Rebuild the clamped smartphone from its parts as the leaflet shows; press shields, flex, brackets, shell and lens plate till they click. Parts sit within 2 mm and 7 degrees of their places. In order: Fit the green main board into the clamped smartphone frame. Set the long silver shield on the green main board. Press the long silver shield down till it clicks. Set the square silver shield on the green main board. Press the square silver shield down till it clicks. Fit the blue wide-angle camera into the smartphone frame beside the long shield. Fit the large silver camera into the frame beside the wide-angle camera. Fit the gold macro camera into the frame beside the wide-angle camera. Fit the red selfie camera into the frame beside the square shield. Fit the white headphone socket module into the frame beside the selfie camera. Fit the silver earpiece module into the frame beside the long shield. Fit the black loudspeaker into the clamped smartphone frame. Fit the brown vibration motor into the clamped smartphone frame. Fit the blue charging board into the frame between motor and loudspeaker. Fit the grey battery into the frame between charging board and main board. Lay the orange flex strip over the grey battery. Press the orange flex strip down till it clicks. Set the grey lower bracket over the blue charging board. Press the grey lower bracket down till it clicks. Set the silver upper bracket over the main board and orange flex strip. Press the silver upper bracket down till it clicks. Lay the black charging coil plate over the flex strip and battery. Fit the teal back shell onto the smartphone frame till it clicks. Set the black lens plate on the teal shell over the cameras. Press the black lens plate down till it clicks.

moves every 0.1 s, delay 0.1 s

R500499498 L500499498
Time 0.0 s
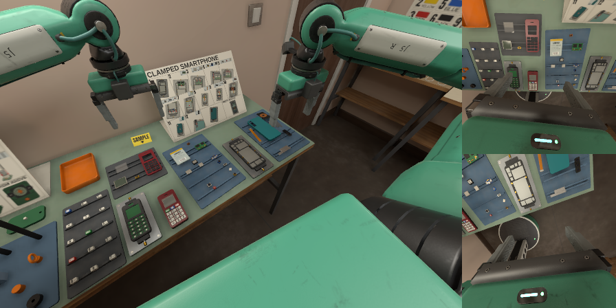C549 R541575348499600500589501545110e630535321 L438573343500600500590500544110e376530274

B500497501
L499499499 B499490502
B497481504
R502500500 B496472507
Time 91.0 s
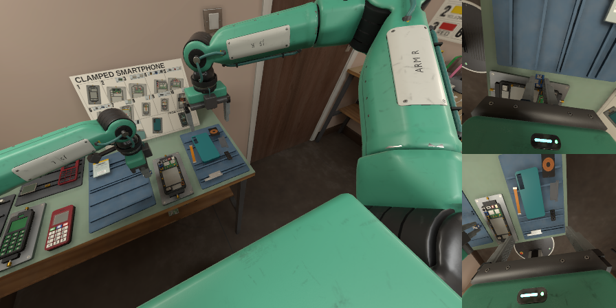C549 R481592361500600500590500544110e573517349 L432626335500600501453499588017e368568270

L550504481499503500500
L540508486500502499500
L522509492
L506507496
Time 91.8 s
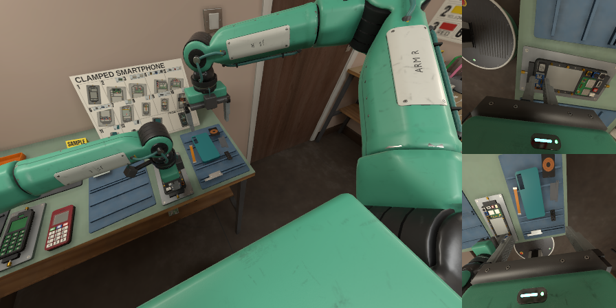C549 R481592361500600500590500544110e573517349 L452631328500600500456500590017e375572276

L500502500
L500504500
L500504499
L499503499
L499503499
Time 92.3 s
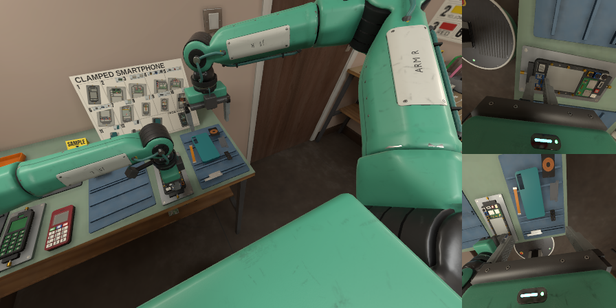C549 R481592361500600500590500544110e573517349 L453632328500600500456500590017e375573276

L500503499
hold
L500501499
hold
hold
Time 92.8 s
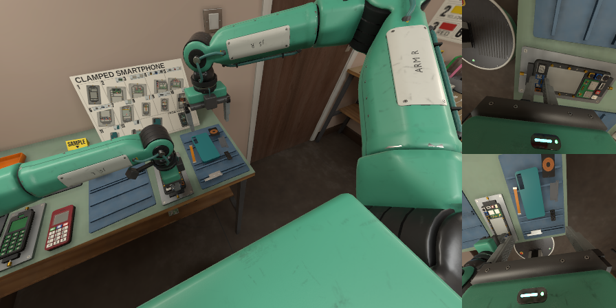C549 R481592361500600500590500544110e573517349 L452633328500600500456500590017e375573276

L500499499
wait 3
L500499499500500500510
L500499499500500500503
L500497499
L500490499
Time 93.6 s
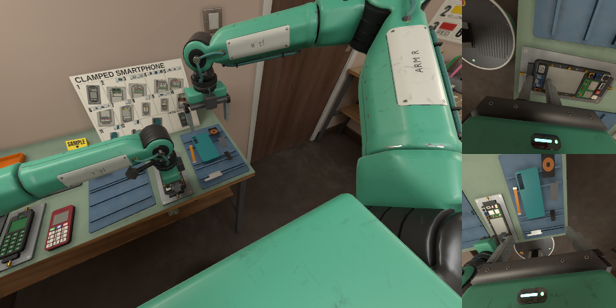C549 R481592361500600500590500544110e573517349 L452633328500600500456500590024e375573276

L494485501500504500500
L478486506500512500500
L462490510500520500540
L450493513500527500540
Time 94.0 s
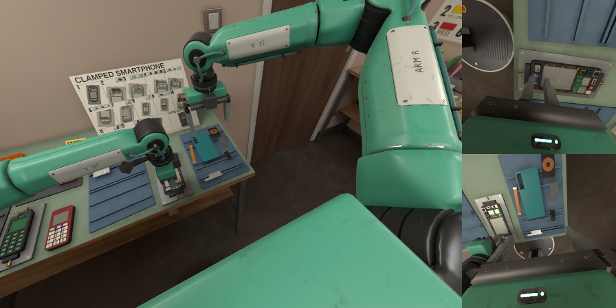C549 R481592361500600500590500544110e572517349 L448628329500600500464500593020e373570275

L446494515500530500529
L445496516500530500500
L444497516500531500500
L444498516501531500500
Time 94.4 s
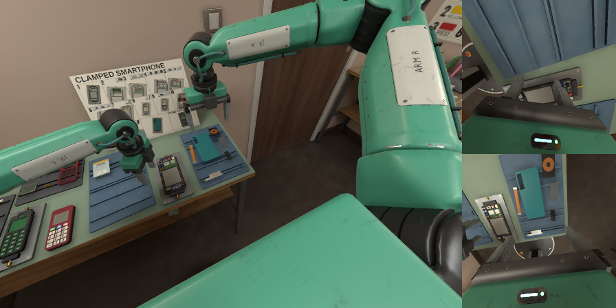C549 R481592361500600500590500544110e573517349 L422626337500600500512500599061e363566264

L444499516501531500500
L445500516500531501500
L444501516500531501500
L444502516500531501500
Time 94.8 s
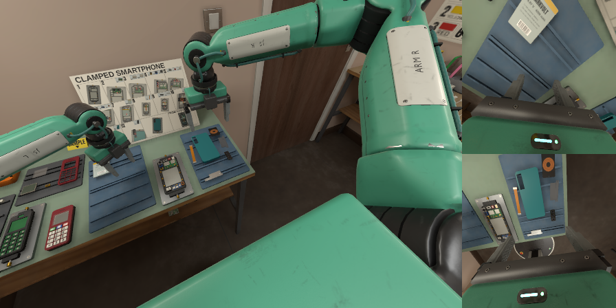C549 R481592361500600500590500544110e573517349 L400626344501600500551499586061e360565260

L447504515501530500500
L454506513501526500500
L467508509500519501500
L484510504500510501500
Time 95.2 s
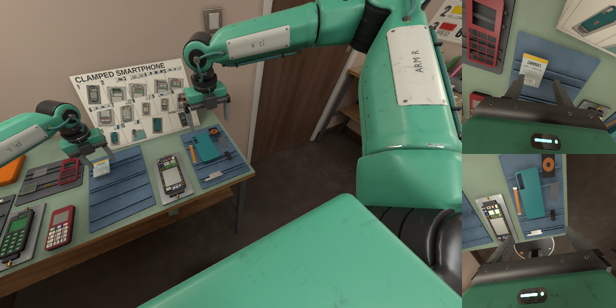C549 R481592361500600500590500544110e573517349 L377628351501600501583499556061e359566259

L497508501
L501504499
hold
L501499499
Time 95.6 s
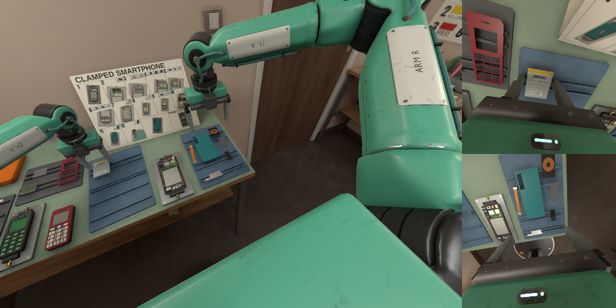C549 R481592361500600500590500544110e573517349 L373631352500600500587499549061e360567259

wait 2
L501502500
L501504500
L501505500
L501504500
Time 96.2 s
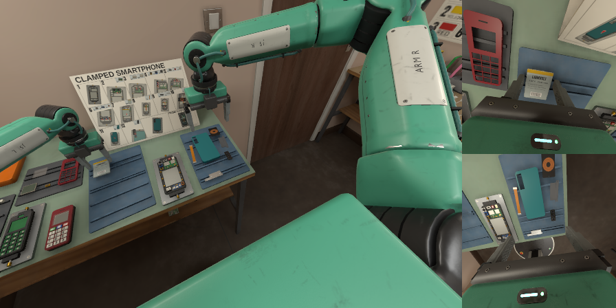C549 R481592361500600500590500544110e573517349 L373633352500600500587500549061e360568260

hold
hold
L500499499500500500489
hold
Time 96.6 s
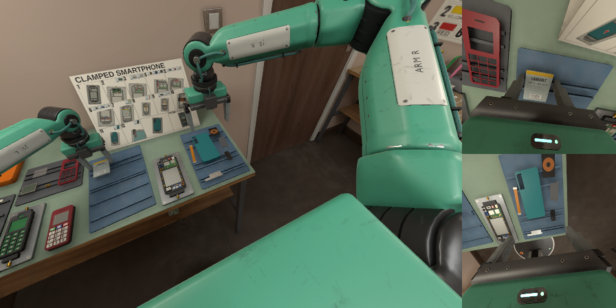C549 R481592361500600500590500544110e573517349 L373634352500600500587500549061e361568260

hold
hold
L501499499501500500494
L501500499
L500501499
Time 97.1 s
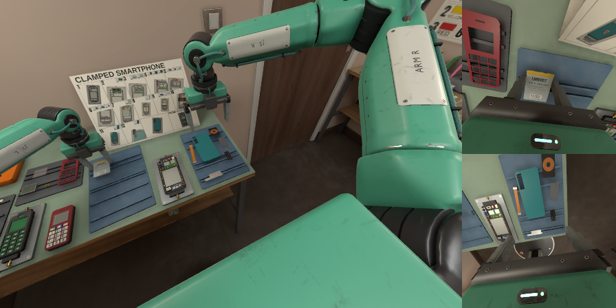C549 R481592361500600500590500544110e573517349 L373634352500600501587499549055e360568260

L500502499
hold
hold
L500492499500500500500
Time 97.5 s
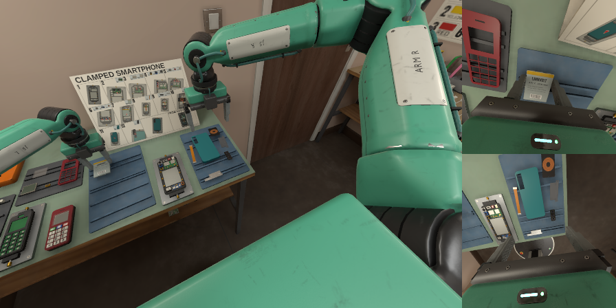C549 R481592361500600500590500544110e573517349 L373634352500600501587500549055e360568260

L503484498
L518482496500501500500
L536487494
L550490493500501500500
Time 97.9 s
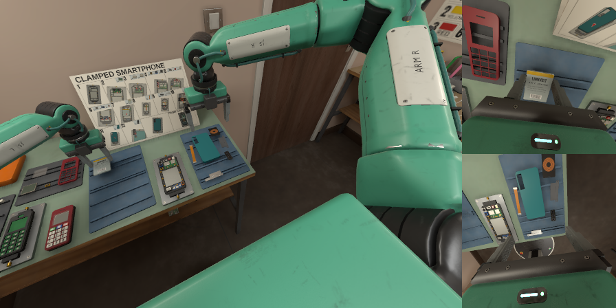C549 R481592361500600500590500544110e573517349 L378629351500600501588500548055e360566259

L556493492500501500500
L559495491500502500500
L559497490e511498515
L560498490
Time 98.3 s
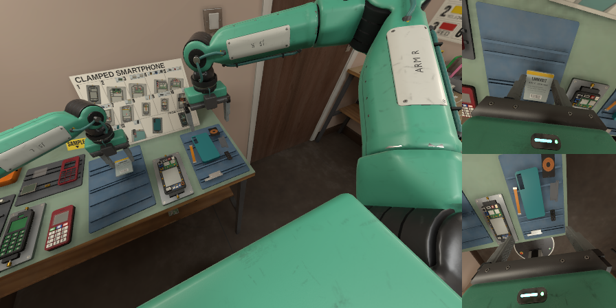C549 R481592361500600500590500544110e573517349 L403626348500600501589500546055e362565263

L560498491500501499500
L558500491500502499500
L557501491500502500500
L551503492
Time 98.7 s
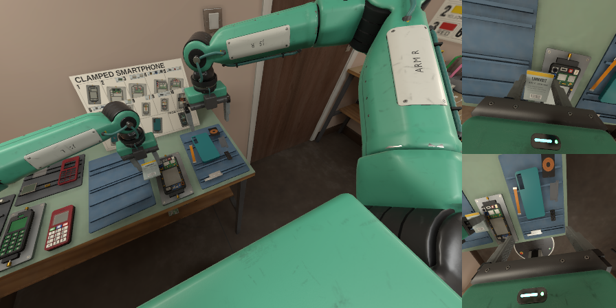C549 R481592361500600500590500544110e573517349 L432626344500600501590500545055e371566273

L542506493500501500500
L524507495
L507507498
L499504499500500499500
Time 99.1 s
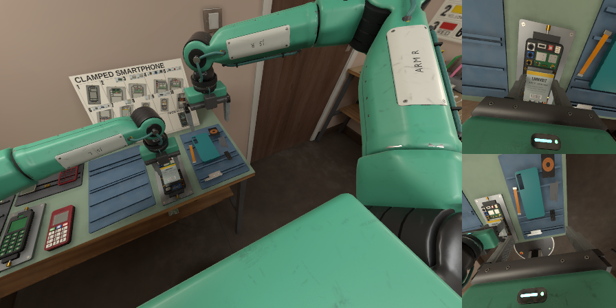C549 R481592361500600500590500544110e572517349 L443629342499600501590500544055e376567278

hold
hold
hold
L500501499
L500504500
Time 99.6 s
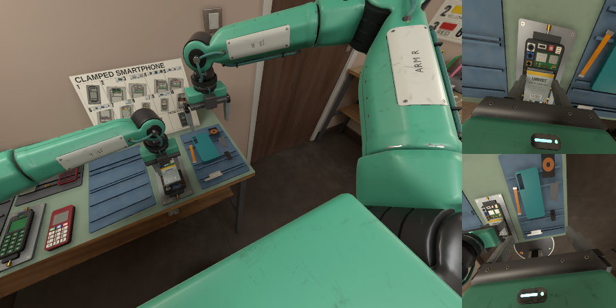C549 R481592361500600500590500544110e573517349 L443630342500600501590500544055e376568278

L500504500
L500503499
L500503498
L500503498
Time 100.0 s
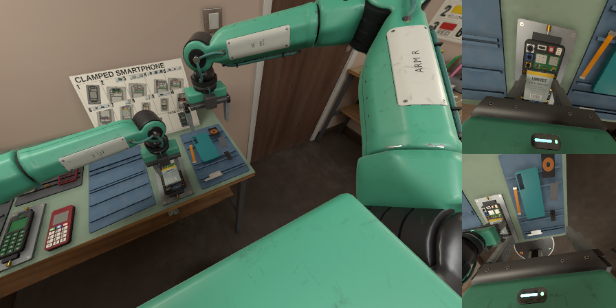C549 R481592361500600500590500544110e573517349 L443632343500600501590500544055e376569278

hold
hold
hold
L500499499
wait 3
L500499499500500500510
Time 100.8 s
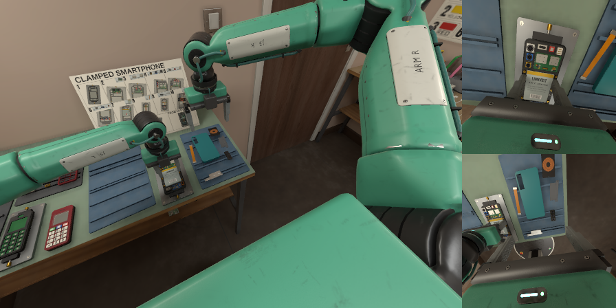C549 R481592361500600500590500544110e573517349 L443633343500600501590500544055e376569278

L500499499500500500503
L500495499
L500485499
R497505500500500500460 L494476497
